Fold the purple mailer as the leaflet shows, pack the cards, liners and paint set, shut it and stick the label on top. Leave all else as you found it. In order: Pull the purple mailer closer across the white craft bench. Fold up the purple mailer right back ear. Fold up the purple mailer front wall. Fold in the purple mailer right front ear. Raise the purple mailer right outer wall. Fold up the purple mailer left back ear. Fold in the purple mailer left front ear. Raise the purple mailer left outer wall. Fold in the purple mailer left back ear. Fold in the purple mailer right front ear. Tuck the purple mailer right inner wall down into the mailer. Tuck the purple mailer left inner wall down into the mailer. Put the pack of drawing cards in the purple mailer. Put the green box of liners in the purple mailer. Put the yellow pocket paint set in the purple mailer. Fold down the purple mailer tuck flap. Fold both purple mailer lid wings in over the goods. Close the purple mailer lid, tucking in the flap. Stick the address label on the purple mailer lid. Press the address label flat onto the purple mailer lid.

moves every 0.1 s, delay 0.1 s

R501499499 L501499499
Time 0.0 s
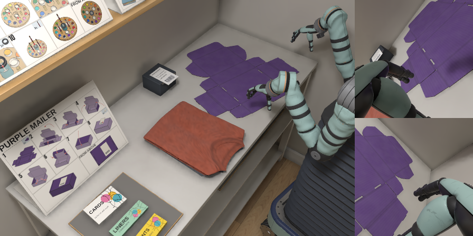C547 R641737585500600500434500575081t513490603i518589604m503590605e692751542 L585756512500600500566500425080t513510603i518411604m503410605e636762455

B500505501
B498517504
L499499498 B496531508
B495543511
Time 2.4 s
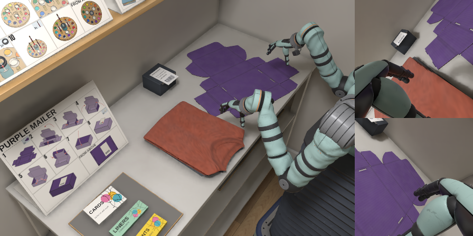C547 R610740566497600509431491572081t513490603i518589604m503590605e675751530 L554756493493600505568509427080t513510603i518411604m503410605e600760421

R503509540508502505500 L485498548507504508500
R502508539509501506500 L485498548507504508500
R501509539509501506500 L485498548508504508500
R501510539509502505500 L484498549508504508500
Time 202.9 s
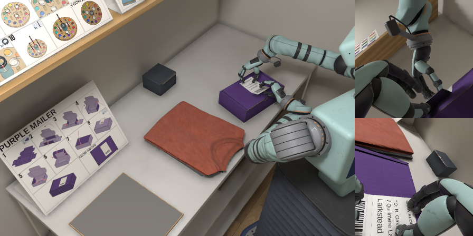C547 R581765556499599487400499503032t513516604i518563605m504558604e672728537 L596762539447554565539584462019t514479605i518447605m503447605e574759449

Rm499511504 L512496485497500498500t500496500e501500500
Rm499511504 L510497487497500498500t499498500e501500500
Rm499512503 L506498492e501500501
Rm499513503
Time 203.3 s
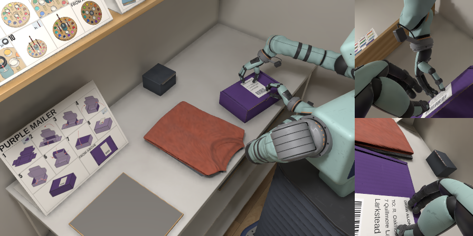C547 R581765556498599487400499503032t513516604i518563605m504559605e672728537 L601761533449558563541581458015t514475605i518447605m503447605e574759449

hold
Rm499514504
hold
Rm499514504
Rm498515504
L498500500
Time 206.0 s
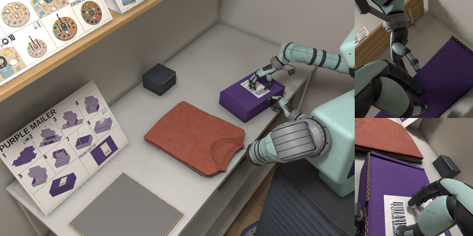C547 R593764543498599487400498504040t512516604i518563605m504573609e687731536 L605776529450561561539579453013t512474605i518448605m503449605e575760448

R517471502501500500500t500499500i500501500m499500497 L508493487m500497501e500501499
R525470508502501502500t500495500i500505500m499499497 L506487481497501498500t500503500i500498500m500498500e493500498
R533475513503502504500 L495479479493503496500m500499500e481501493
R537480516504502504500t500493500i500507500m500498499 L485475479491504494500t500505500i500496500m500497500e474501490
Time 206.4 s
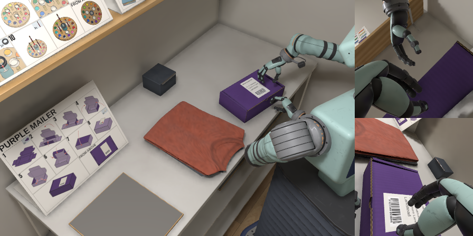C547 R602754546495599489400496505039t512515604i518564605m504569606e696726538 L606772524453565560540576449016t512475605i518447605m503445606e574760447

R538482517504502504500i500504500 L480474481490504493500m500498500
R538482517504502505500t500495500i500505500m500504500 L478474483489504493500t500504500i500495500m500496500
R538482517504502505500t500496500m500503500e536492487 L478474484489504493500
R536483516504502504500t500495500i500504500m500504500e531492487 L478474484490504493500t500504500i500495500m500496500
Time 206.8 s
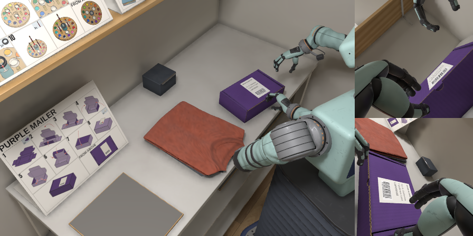C547 R619746554487599496401487508048t512509604i518570605m504570605e713721535 L598762516465578551544562435024t512479605i518442605m503442606e563761442

R532485514504502503500 L478474483490504494500
R522489509503501502500m500503500 L479475484490504494500t501505500i500496500m500496500e493501491
R509495503 L481478486492504494500e497501494
L486485490494502496500e501502496
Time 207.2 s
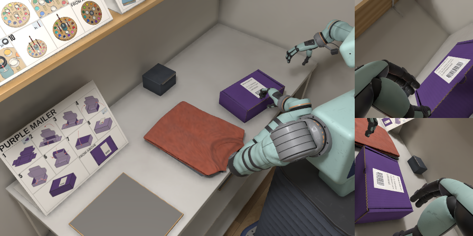C547 R630741560482598502402482509055t512506604i518573605m504573605e725717530 L590751508477589540544547423033t512483605i518438605m503438606e557761437

L493493495t500501500e503502499
hold
hold
hold
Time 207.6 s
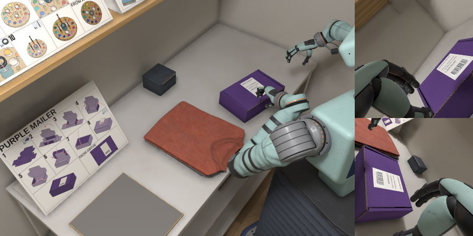C547 R630741560483598501402483509056t512505604i518573605m504574605e725717530 L587749507480591537545542421036t513485605i518437605m503436606e558762436

hold
hold
L500499498
hold
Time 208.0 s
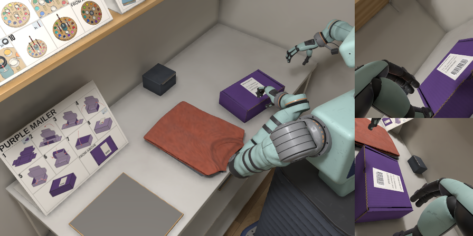C547 R630741560483598501402483509056t512505604i518573605m504574605e725717530 L587749507479590537545543421036t513485605i518437605m503436606e558762436

hold
hold
hold
hold
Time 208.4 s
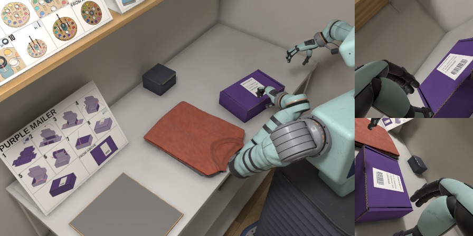C547 R630741560483598501402483509056t512505604i518573605m504574605e725717530 L588749507479590537545543421036t513485605i518437605m503436606e558762436

hold
hold
hold
hold
hold
hold
hold
hold
hold
hold
hold
hold
R500498499
done
